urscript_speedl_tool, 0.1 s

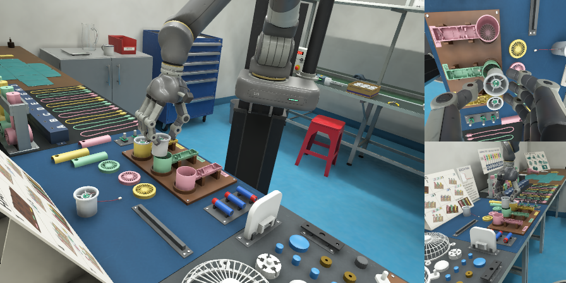R -102 372 818, -8 99 -7, -79 -10 -60, 51, tips 0 -37 176, 30 31 177, 0 38 179, -30 30 178. Base. Camera 502, 5 42 91, 99 -12 0

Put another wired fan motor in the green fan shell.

speedl(in_tool([0.002, -0.011, 0.001, 0.08, -0.02, -0.21]), a=5)
rq_move(194)
set_thumb([0.000, -0.021, 0.008])
set_index([0.000, 0.018, 0.003])
set_middle([0.000, 0.024, 0.000])
set_ring([0.000, 0.022, 0.004])
set_base([0.000, 0.000, 0.00])
